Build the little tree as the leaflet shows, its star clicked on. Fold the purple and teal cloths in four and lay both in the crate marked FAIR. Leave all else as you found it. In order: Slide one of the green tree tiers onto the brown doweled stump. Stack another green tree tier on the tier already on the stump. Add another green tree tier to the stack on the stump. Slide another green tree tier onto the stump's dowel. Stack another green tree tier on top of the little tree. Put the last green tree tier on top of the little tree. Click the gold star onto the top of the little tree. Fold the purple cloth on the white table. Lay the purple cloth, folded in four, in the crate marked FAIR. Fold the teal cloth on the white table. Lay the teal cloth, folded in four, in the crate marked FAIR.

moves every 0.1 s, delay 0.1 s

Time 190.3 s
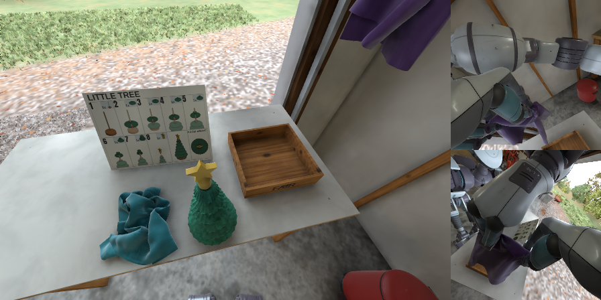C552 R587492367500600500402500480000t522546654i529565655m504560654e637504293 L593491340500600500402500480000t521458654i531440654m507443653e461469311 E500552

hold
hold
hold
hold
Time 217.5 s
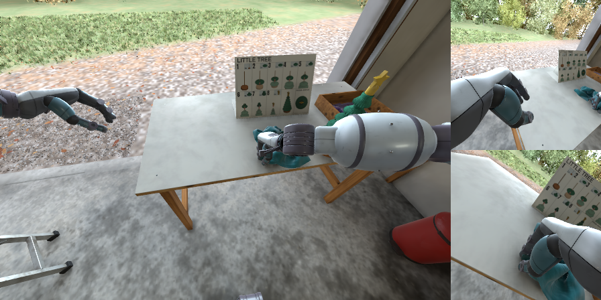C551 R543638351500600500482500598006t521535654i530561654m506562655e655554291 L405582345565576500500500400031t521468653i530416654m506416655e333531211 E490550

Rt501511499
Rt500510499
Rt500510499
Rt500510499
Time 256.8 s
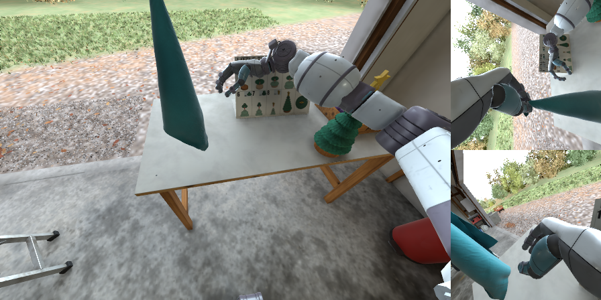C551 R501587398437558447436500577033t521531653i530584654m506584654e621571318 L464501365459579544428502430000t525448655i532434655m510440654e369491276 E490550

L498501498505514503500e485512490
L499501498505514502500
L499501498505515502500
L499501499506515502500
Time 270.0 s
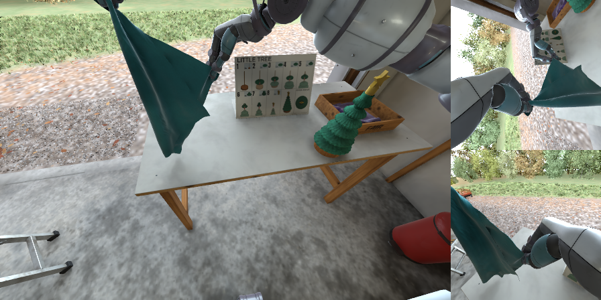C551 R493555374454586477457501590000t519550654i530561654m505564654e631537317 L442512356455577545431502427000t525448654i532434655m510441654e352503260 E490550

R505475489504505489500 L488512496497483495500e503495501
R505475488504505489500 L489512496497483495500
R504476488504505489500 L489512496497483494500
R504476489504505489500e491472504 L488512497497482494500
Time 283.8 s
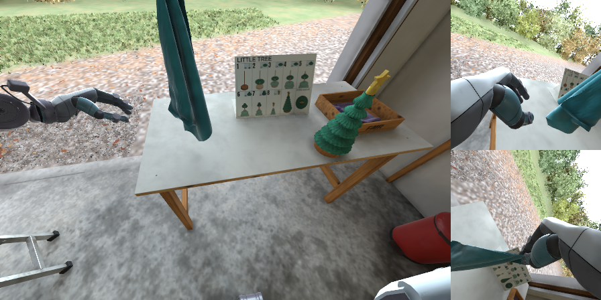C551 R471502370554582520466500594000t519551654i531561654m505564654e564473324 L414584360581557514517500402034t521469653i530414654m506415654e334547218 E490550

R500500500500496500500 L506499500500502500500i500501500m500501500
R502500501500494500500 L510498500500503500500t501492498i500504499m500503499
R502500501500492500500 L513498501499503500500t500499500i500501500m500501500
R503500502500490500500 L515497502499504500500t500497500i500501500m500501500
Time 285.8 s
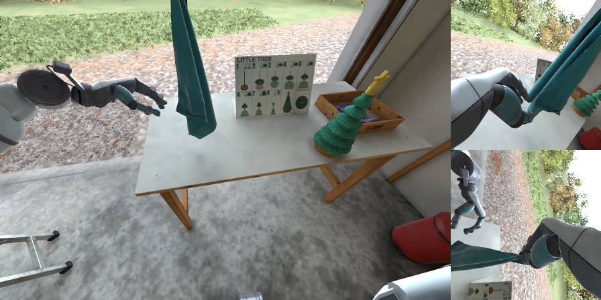C551 R475502374528582550413500550000t518551654i530560654m505564654e591487326 L446578360582557492490500400030t522467653i530417655m506416654e339552240 E490550

R502499502500490500500 L508499499
R502499501500491500500 L504500499
R502500502500492500500
R502500501500494500500
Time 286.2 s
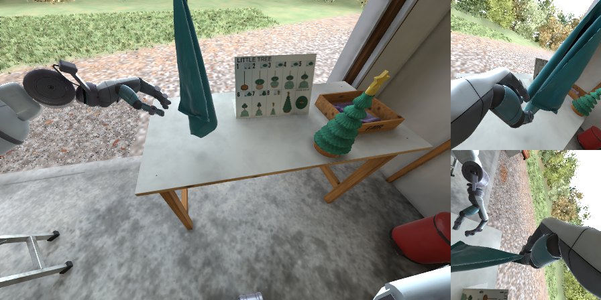C551 R475502375522582553408500538000t518551654i530559654m505564654e595490326 L448578360581557491489500401030t522467653i530417655m506416654e340552241 E490550

R501500501499495500500
hold
hold
hold
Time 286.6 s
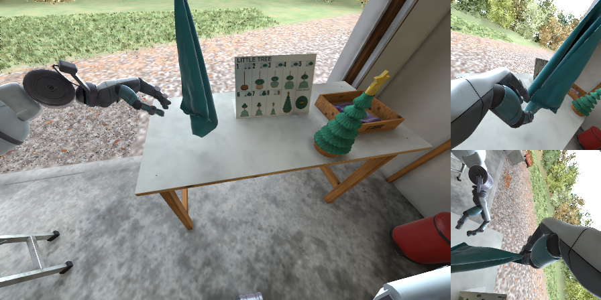C551 R476502375520582554406500534000t518551654i530559654m505564654e596492327 L448578360581557491489500401030t522467653i530417655m506416654e340552241 E490550

hold
hold
hold
hold
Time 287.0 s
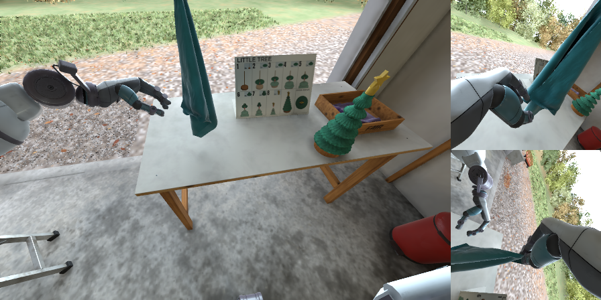C551 R476502375520582554406500534000t518551654i530559654m505564654e596492327 L448578360581557491489500401030t522467653i530417655m506416654e340552241 E490550

hold
hold
hold
hold
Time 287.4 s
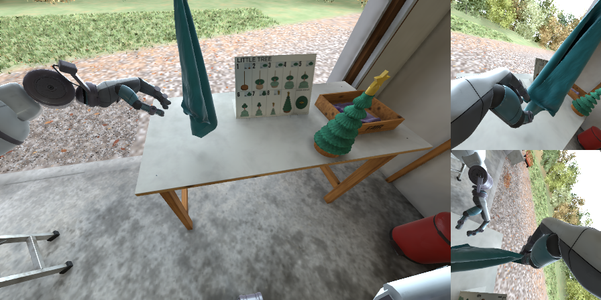C551 R476502375520582554406500534000t518551654i530559654m505564654e596492327 L448578360581557491489500401030t522467653i530417655m506416654e340552241 E490550

hold
hold
hold
hold
hold
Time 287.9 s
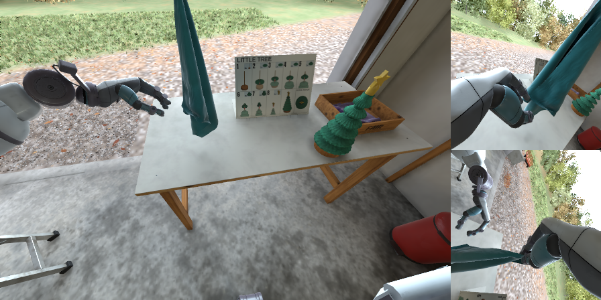C551 R476502375520582554406500534000t518551654i530559654m505564654e596492327 L448578360581557491489500401030t522467653i530417655m506416654e340552241 E490550

hold
hold
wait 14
R501500500499499500500 L499500501
R501499500498498501500 L498499501
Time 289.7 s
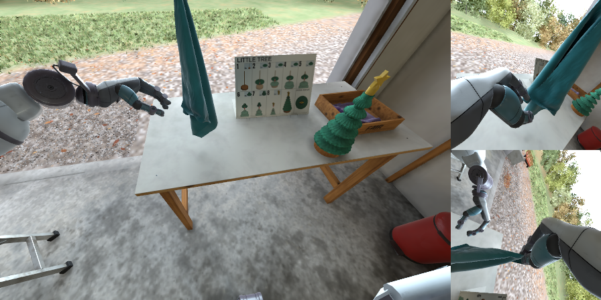C551 R476502375520582554406500534000t518551654i530559654m505564654e596492327 L448578360581557491489500401030t522467653i530417655m506416654e340552241 E490550

R501499501496496501500 L497499502500501500500
R501498501494495501500 L497499502
R501498501493495502500 L496499502500501500500
R501498502492494502500 L495499502500502500500
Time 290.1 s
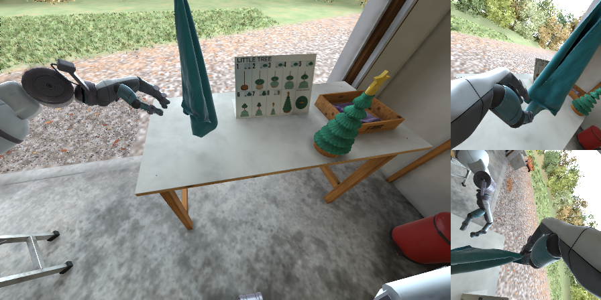C551 R476501375515586548404501528000t518550654i530559654m505564654e597494327 L447578361581557490488500401030t522467653i530417655m506416654e340553241 E490550

R501499502491493502500e500505502 L494499503
R501498502491493502500 L494499503500502500500
R501497501491493502500 L494498503500502500500
R501498501491493502500 L495499502500502500500
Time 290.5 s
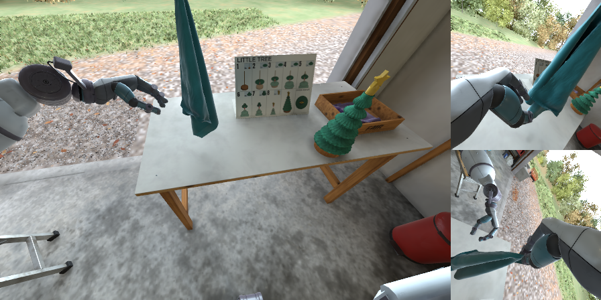C551 R476501375508592538402501519000t518550654i530559654m505564654e596496328 L444577362581557488485500401030t522467653i530417655m506416654e340553242 E490550

R501498502491494501500 L495499503500502500500
R501499502492494501500 L494499503500502500500
R500498502492494501500 L494498503
R500499502492494501500 L495498502500502500500
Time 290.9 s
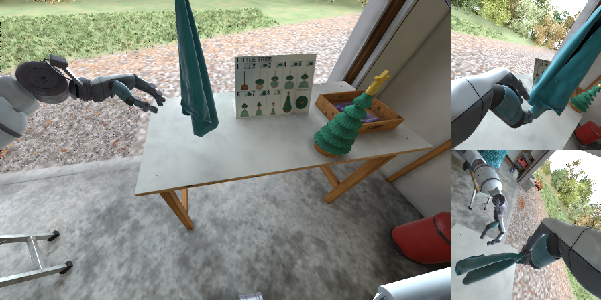C551 R476501375504596528401501510000t518550654i530559654m505564654e594499330 L442577363581557486483500401030t522467653i530417655m506416654e340554243 E490550

R500498501492494501500 L495498503500502500500
R500499501492495501500 L495499503500502500500
R500499502492495500500 L495499503
R500499502492495500500 L496499502500501500500
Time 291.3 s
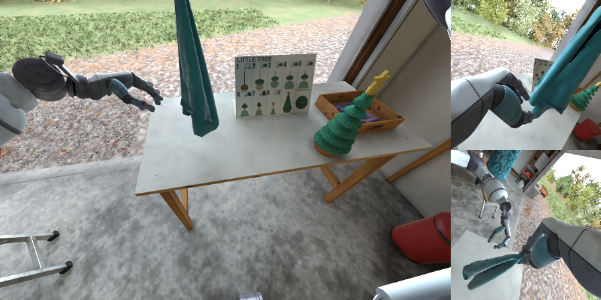C551 R476500375501598517400500503000t518550654i530559654m505564654e591501332 L440576364580557484481500402030t522467653i530417655m506416654e341555244 E490550

R500499502492495499500 L496499501500501500500
R500499502492495499500 L497500501
R500498501492495499500
R500499501493495500500e490501503 L500500500
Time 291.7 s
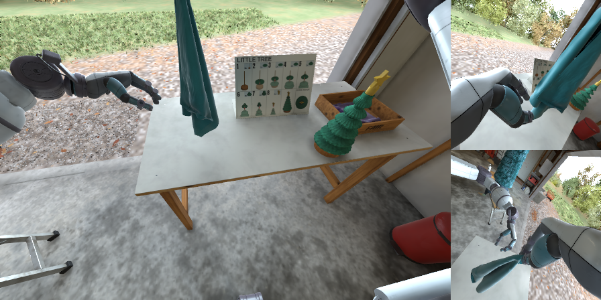C551 R476500376501600508400501496000t518550654i530559654m505564654e586502334 L439576364580557483480500402030t522467653i530417655m506416654e341555244 E490550

R500499501493495500500
R501499502493496500500
R500499502493496500500
R500500502494496499500
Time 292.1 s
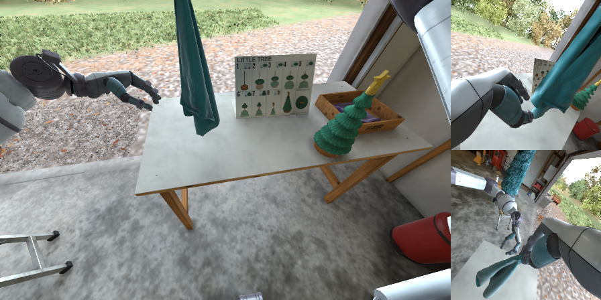C551 R476499376500600497401500489000t518550654i530559654m505564654e582503335 L439576364580557483480500402030t522467653i530417655m506416654e341555244 E490550

R499501501495497499500
R500500500
R500500500498499500500
hold
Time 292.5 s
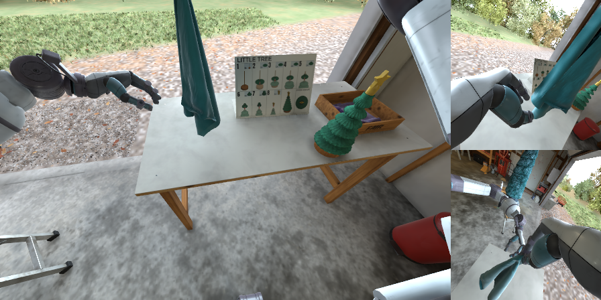C551 R476499376501600492401500487000t518550654i530559654m505564654e580504336 L439576364580557483480500402030t522467653i530417655m506416654e341555244 E490550

hold
hold
hold
hold
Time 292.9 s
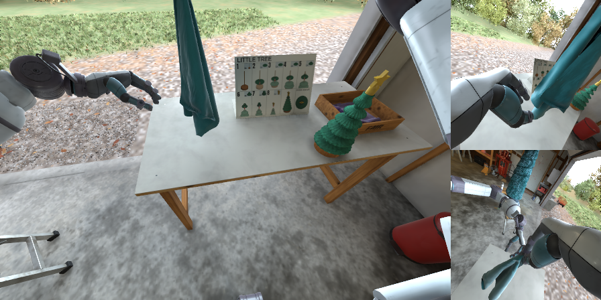C551 R476499376501600491401500486000t518550654i530559654m505564654e579504336 L439576364580557483480500402030t522467653i530417655m506416654e341555244 E490550

hold
R499500500
hold
hold
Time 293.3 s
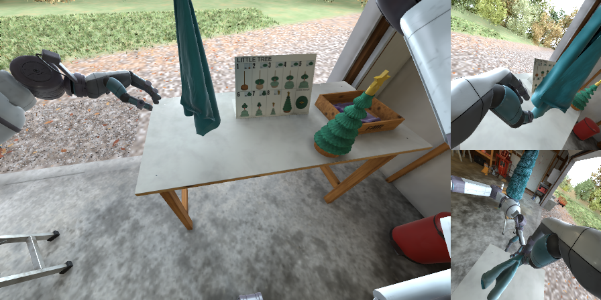C551 R476499376501600491401500486000t518550654i530559654m505564654e579504336 L439576364580557483480500402030t522467653i530417655m506416654e341555244 E490550

hold
hold
hold
hold
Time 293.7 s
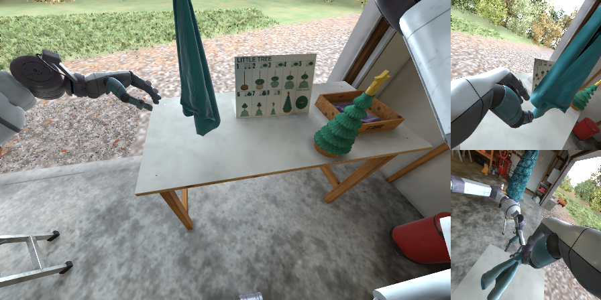C551 R476499376501600491401500486000t518550654i530559654m505564654e579504336 L439576364580557483480500402030t522467653i530417655m506416654e341555244 E490550

hold
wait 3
L500500500500501500500m500501500
L502500502500503500500
L504500505500505499500
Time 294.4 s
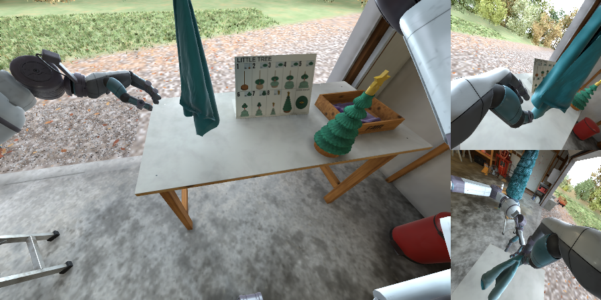C551 R476499376501600491401500486000t518550654i530559654m505564654e579504336 L439576364580557483479500402030t521467653i530417655m506417654e341555245 E490550

R500500500 L507500508499508499500e508503519
L510500511499510499500
L512499513499512499500
L514500514499514499500
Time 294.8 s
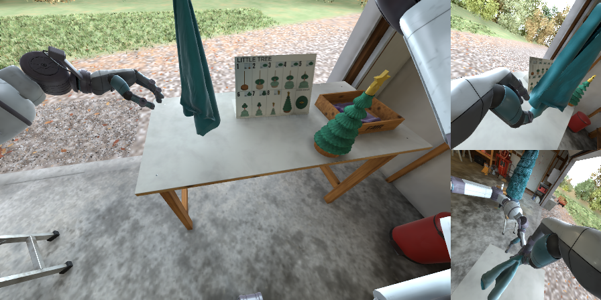C551 R476499376501600491401500486000t518550654i530559654m505564654e579504336 L442575367578556473468500405030t521467653i530417655m506417654e346557254 E490550

L514499515499515498500i500501500
L515499515499515498500
L513499513499514499500
L511499511500512499500
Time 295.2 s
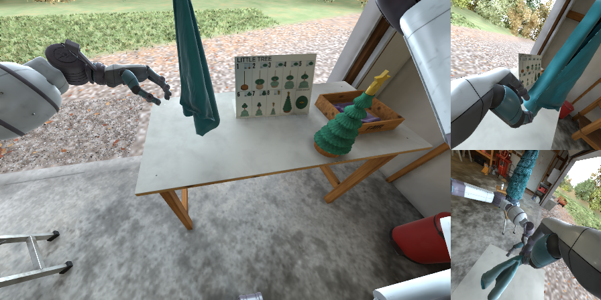C551 R476499376501600491401500486000t518550654i530559654m505564654e579504336 L448575372573554457449500414029t521467653i530418655m506417654e355561269 E490550

L509499508500509499500
L507500506500507500500
L504499503500504500500
hold
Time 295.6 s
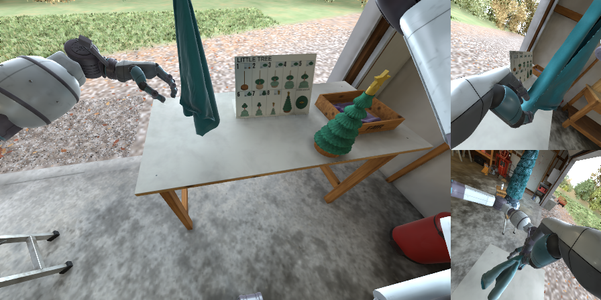C551 R476499376501600491401500486000t518550654i530559654m505564654e579504336 L451575375567553448438500421029t521467653i530418655m506417654e361562277 E490550

hold
hold
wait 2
L503501498
L506502496e498497498
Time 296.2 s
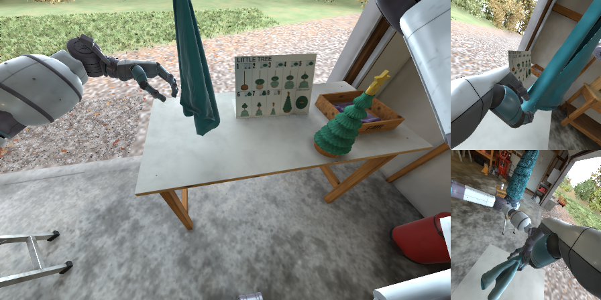C551 R476499376501600491401500486000t518550654i530559654m505564654e579504336 L451575375567553448438500421029t521467653i530418655m506417654e361562277 E490550

L510502493
L512501491
L514503489
L514502490
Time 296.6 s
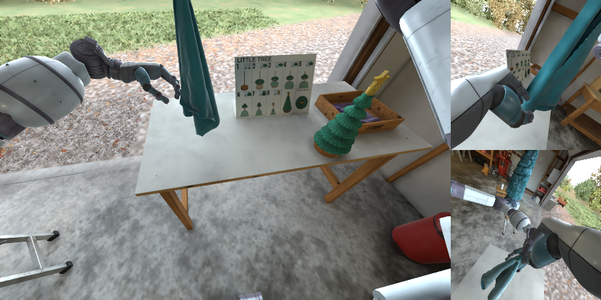C551 R476499376501600491401500486000t518550654i530559654m505564654e579504336 L456576371567553448438500421029t521467653i530418655m506417654e360562275 E490550

L513501490
L512500491
L510499492
L508499494
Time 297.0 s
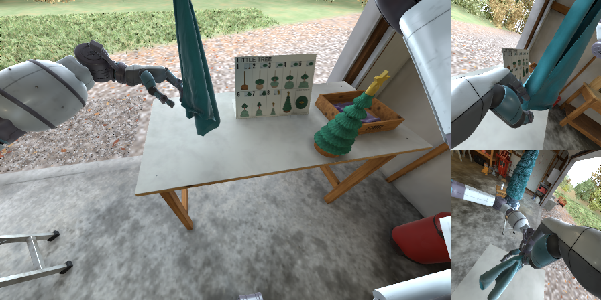C551 R476499376501600491401500486000t518550654i530559654m505564654e579504336 L460576368567553448438500421029t521467653i530418655m506417654e359563274 E490550

hold
hold
hold
Lt500496500i500505500m500503500
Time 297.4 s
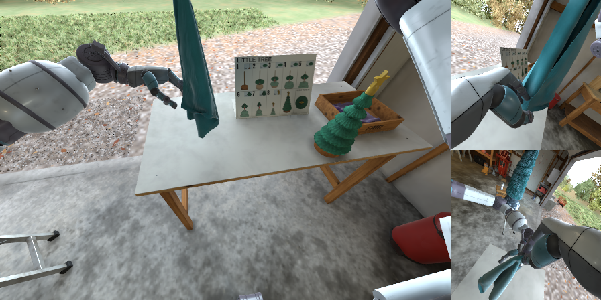C551 R476499376501600491401500486000t518550654i530559654m505564654e579504336 L462576367567553448438500421029t521467653i530418655m506417654e359563274 E490550

Lt500494500i500506500m500505500
Li500507500
Lt500495500i500507500m500505500
Lt500495500i500507500m500505500
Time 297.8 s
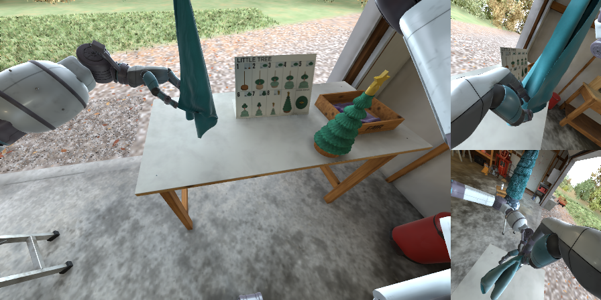C551 R476499376501600491401500486000t518550654i530559654m505564654e579504336 L462576367567553448438500421016t522461653i530426655m506423654e359563274 E490550

Lt500495500i500507499m500505500
Lt500495500i500507499m500505500
Lt500495500i500506500m500505500
Lt500495500i500505500m500505500
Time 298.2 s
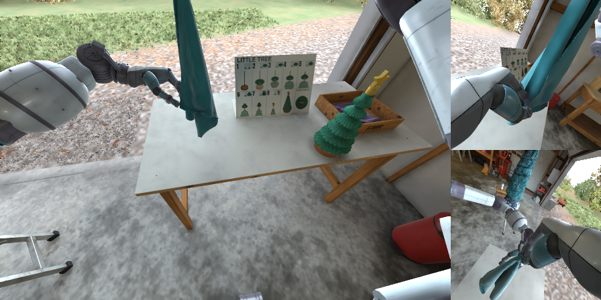C551 R476499376501600491401500486000t518550654i530559654m505564654e579504336 L462576367567553448438500421004t522456654i530433655m506428654e359563274 E490550

Lt499495500i500506499m500505500
Lt499494500m500505500
Lt500493499i500504499m500505500
Lt501492499m500505500
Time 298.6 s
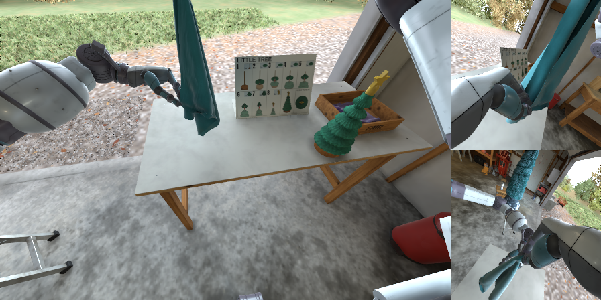C551 R476499376501600491401500486000t518550654i530559654m505564654e579504336 L462576367567553448438500421000t520452654i530437655m506435655e359563274 E490550

Lt502491497i500506498m500502499
Lt503478492i499515494m500505496
Lt505466485i498523489m501509494
Lt506464483i497525488m501510495
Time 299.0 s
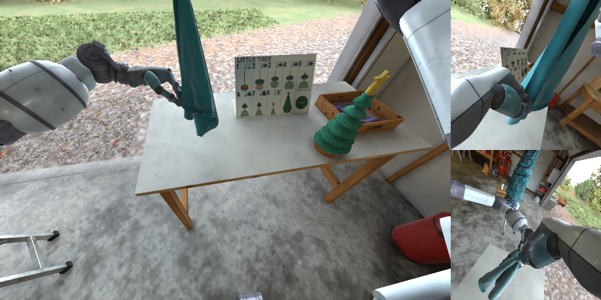C551 R476499376501600491401500486000t518550654i530559654m505564654e579504336 L462576367567553448438500421000t520447653i531437655m506438653e359563274 E490550

Lt506465483
Lm500510495
hold
hold
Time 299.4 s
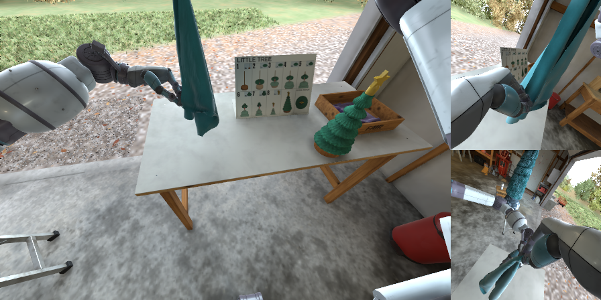C551 R476499376501600491401500486000t518550654i530559654m505564654e579504336 L462576367567553448438500421000t519446653i531438655m506438654e359563274 E490550

hold
hold
R503501498500503500500 L497498496500499502500
R507503495501506500500 L493495493501497504500
R511505491501510500500e526500494 L489491488502495507500
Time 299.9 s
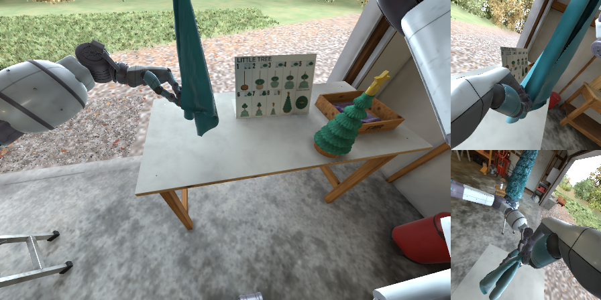C551 R477500374501600492400500491000t518550654i530559654m505564654e582504335 L460575365566556450441499420000t519446653i531438655m506439653e357561272 E490550

R514507488501513500500 L487488485502493508500e480478478
R517508486500516500500 L484486481503492510500
R519510485500518500500 L481483480503491512500
R520512485500519499500 L479484478503491513500
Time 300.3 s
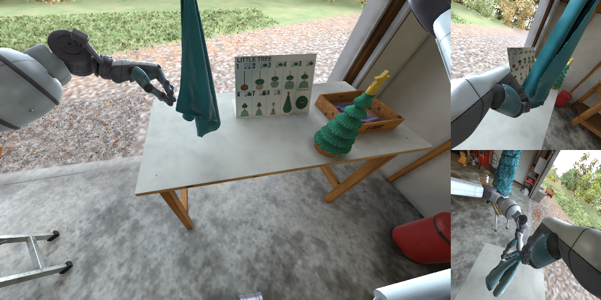C551 R484504369500600493401501514000t518550654i530559654m505564654e596505331 L453570358562567460451493413000t519446653i531438655m506439653e349552262 E490550

R520512485501519499500 L479483478503490513500
R520511484501519499500 L479484478504490513500
R519511484501520500500e535495481 L480483478504491513500t502503501i499498500m500497501
R519511484501520500500 L480483478503491513500t501504500i499497500
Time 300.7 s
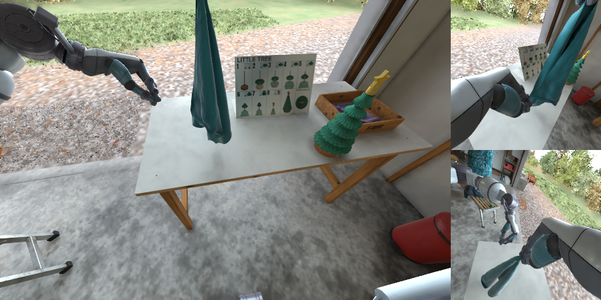C551 R492509363499600494409501541000t518550654i530559654m505564654e611505325 L444564350554579471465490407000t520448653i531436655m505437654e342542249 E490550

R519512484501520499500 L481482479503491513500i500498500m500497501
R518514484501519499500 L483482480503490513500t501498498i500501499m500499500
R515515484501519499500 L485480480503490513500i500502499m500501500e493479479
R513517483500519499500 L486479480503490513500t501497499
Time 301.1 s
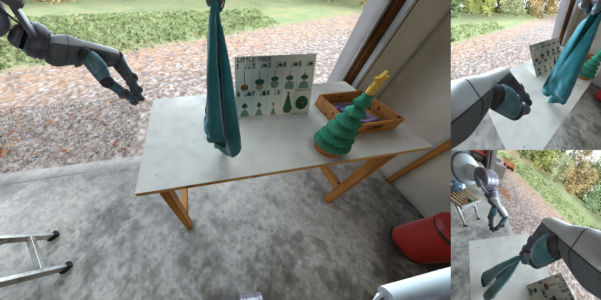C551 R499515357499600496423501564000t519550654i530560654m505564654e621503318 L437557342542589482480490402000t520449652i531435655m505436654e338534239 E490550

R512517482500520499500 L488478481503491513500
R511518482501520499500e514493487 L489477481503491513500
R510519483501520499500 L490477481503491514500
R510519482501520499500 L490476481503490514500
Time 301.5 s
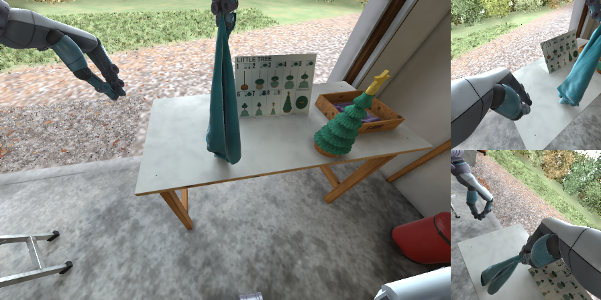C551 R503522349499600498444501583000t519550654i530560654m505564654e627502313 L432548335527596491495492400000t520449652i531435655m505436655e337528234 E490550

R510520482501519499500 L491477481502490513500
R510520483501519499500 L491477482502491513500
R510519483500519499500 L492478483502491513500
R509517485500517499500 L493480485502492512500
